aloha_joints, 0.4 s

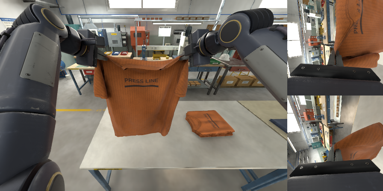R joints 24 3 56 66 -31 60 -83, 514 -172 1501, 85 22 -47, -46 -12 -88, 3. L joints -90 31 -114 67 44 64 -122, 513 174 1501, 85 -22 -47, -46 12 -88, 3. Torso joints 580. Base. Head 0 35. Camera 60 -1 1611, 82 0 -58, 0 -100 0
[-1.579, 0.543, -1.984, 1.165, 0.764, 1.114, -2.137, 0.02, 0.415, 0.051, 0.984, 1.159, -0.533, 1.042, -1.440, 0.02, 0.580, 0.000, 0.000, 0.000, 0.000, 0.612]

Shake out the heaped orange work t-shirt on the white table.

[-1.331, 0.563, -1.748, 1.184, 0.841, 0.984, -2.221, 0.00, 0.388, 0.220, 1.001, 1.182, -0.719, 0.936, -1.370, 0.00, 0.579, 0.000, 0.000, 0.000, 0.000, 0.612]
